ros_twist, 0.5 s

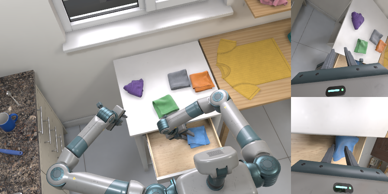R 499 -43 713, 0 -57 -82, 0 -82 57, 42. L 583 321 961, 34 -24 -91, 50 -77 40, 40. Base. Camera -280 254 2536, 52 -5 -85, -22 -97 -8

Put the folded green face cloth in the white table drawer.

right_twist: {linear: {x: 0.000, y: 0.035, z: 0.044}, angular: {x: 0.05, y: 0.00, z: 0.00}}
right_gripper: {position: 0.042}
left_twist: {linear: {x: 0.000, y: 0.000, z: 0.000}, angular: {x: 0.00, y: 0.00, z: 0.00}}
left_gripper: {position: 0.040}
cmd_vel: {linear: {x: 0.000, y: 0.000}, angular: {z: 0.000}}
